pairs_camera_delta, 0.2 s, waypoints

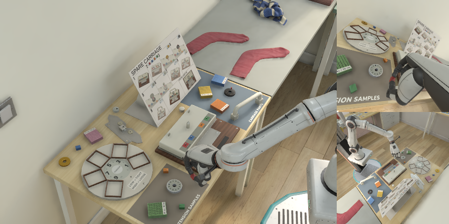R 99 252 1681, -11 71 70, -54 -63 56, 5, tips 24 48 154, 26 85 156, 9 63 90, -15 60 80, -31 60 73. Base. Camera 1391, 1 -72 -70

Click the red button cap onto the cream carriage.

position x=-3 y=-23 z=-3 rotation rx=-1.1 ry=+3.5 rz=+8.5 grip=-5 thumb thumb_x=+0 thumb_y=+4 thumb_z=-1 index index_x=+1 index_y=-5 index_z=-2 middle middle_x=+0 middle_y=+1 middle_z=-1 ring ring_x=+0 ring_y=+2 ring_z=-1 little little_x=+1 little_y=+0 little_z=+0
